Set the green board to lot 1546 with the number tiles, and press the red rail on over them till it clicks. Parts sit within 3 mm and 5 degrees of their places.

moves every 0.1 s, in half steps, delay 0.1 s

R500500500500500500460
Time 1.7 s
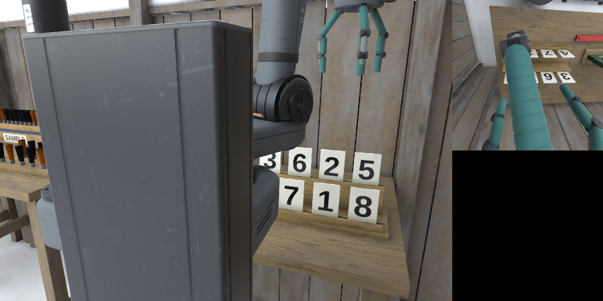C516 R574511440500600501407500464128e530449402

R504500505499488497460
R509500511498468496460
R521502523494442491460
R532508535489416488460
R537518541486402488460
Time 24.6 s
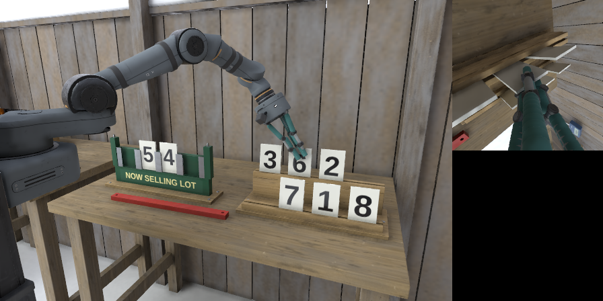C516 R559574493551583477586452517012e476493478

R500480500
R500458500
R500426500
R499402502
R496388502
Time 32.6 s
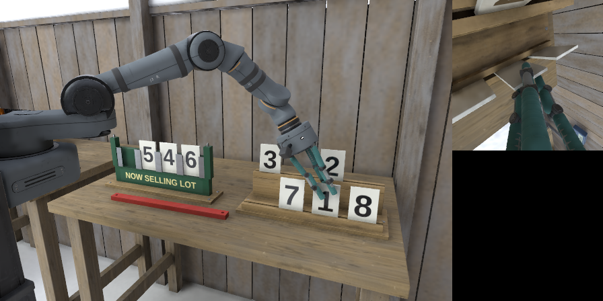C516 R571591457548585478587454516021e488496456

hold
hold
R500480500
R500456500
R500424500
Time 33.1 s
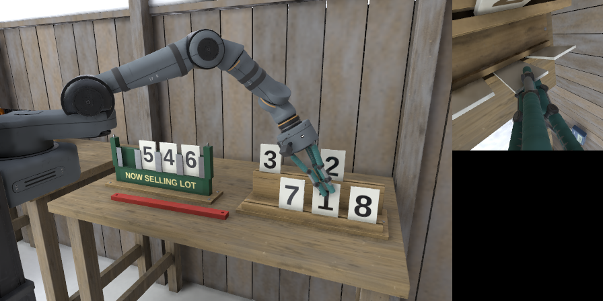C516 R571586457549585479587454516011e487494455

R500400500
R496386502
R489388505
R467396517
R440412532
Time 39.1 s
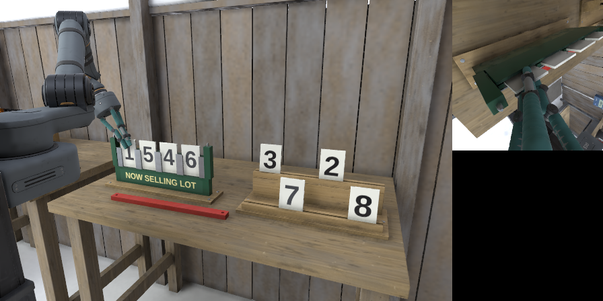C516 R409575539548585479587454516011e386475512

R499500497499500502540
R500498500500500500540
R502496501500500500540
R500494500500500500540
R500478500500500500540
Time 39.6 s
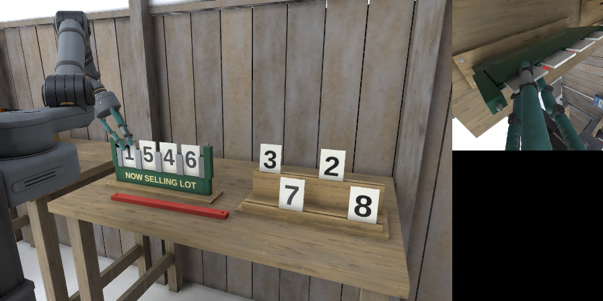C516 R409575539548585478587454516040e386475512

R502460497501500503540
R518442476503500509539
R541436453508500517500
R563454426511498527500
R577480409513498535500
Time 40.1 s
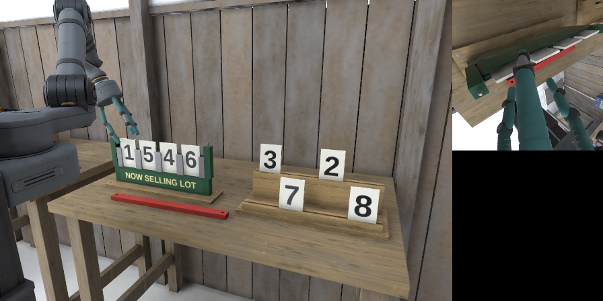C516 R413564534543589482590460515080e393465501

R581500402514500538500
R581510402514500538500
R575524408512498532500
R567540417510498525500
R557554432507500519500
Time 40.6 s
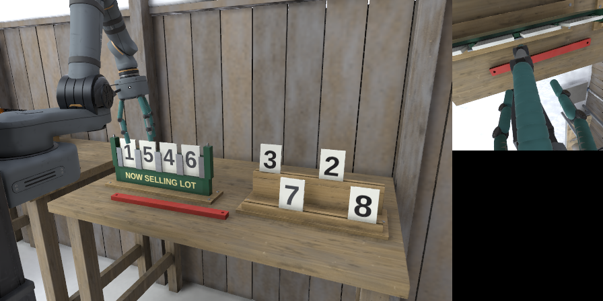C516 R435565507510599496599491514092e423452465

R550566442505500515500
R542574451502500508500
R537582455502500504500e559536522
R531586463e558548524
R529588464500500500500e552558527
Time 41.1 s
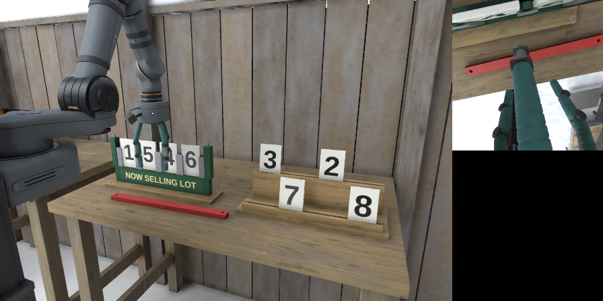C516 R447585492500600500599500514092e439460469

R526586467e546560528
R525578473e542562520
R519558479e528550504
R512536486e515532495
R504516493e504516493
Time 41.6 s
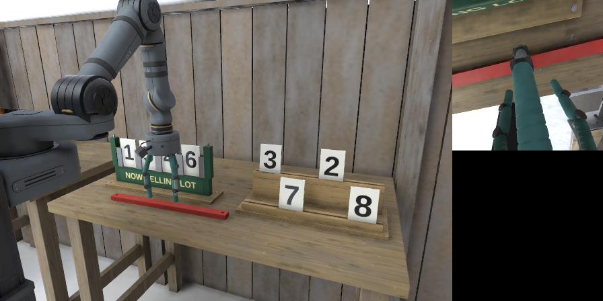C516 R453604485500600499599500514092e448473473

Re501504498
hold
hold
R506520506502500501460
R509536511502500501460
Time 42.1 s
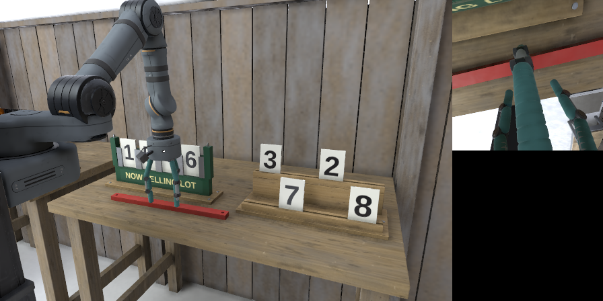C516 R454606485500600500599500514092e449476473

R508534510500500500460
R502518504500500500460
R498508499500500500460
R500502500500500500460
R502500501500500500460
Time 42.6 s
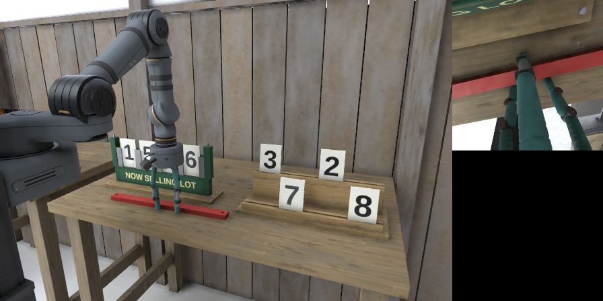C516 R455613486500600500599500514057e451481476

R500500500500500500460
R500500500500500500460
R500500500500500500490
R500500500500500500490
R500500500500500500490
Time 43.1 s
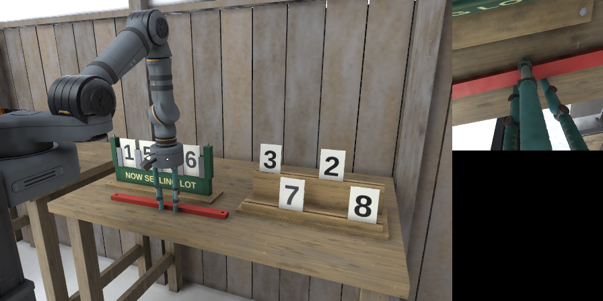C516 R455613486500600500599500514044e451481476

hold
hold
hold
hold
R500482500e492486476
R499458502
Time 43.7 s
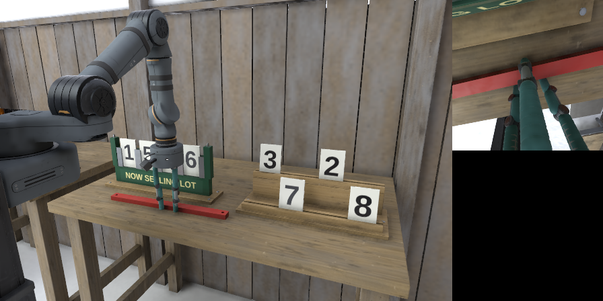C516 R456611486500600500599500514043e451480475

R496426507
R496400514500502500500
R494382520
R493376522
R491376528
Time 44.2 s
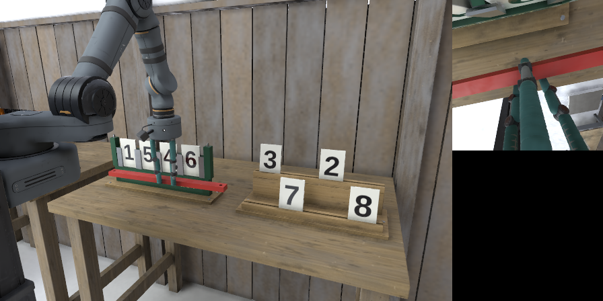C516 R454584490500600500599500514043e442461460

R489382538
R484396557500502500500
R479414572
R474438583500502500500
R473462592500502500500
